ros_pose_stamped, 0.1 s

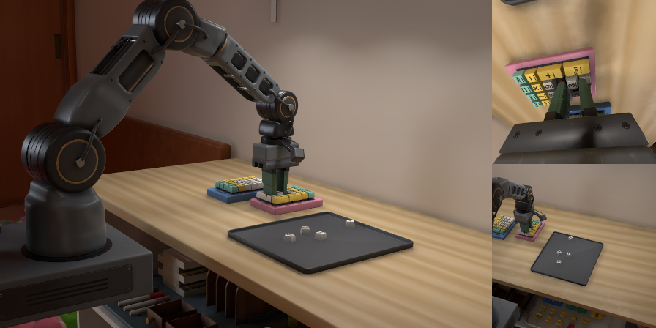R 563 51 48, 0 0 -100, -100 -2 0, 19. Base. Camera -307 -1103 407, 55 81 -21, 83 -56 2
pose: {position: {x: 0.5632, y: 0.0509, z: 0.0484}, orientation: {x: 0.714, y: -0.701, z: 0.001, w: 0.001}}
gripper: {position: 0.0191}
base: {forward: 0.0000, left: 0.0000, turn_left: 0.000}

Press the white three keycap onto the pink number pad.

pose: {position: {x: 0.5632, y: 0.0508, z: 0.0486}, orientation: {x: 0.713, y: -0.701, z: 0.001, w: 0.001}}
gripper: {position: 0.0316}
